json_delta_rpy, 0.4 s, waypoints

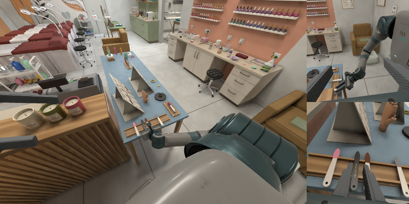R 490 -256 70, 77 -17 -61, -21 -98 0, 25. L 399 77 576, -31 -88 -35, -95 29 10, 128. Base. Camera 119 -49 780, 55 -42 -72, -60 -80 0

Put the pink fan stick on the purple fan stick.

{"right": {"position": {"x": -0.4, "y": 76.6, "z": -11.2}, "rotation": {"roll": 0.0, "pitch": 0.1, "yaw": 0.4}}, "left": {"position": {"x": 0.0, "y": 1.2, "z": 0.0}, "rotation": {"roll": -0.1, "pitch": -0.1, "yaw": 0.0}}}
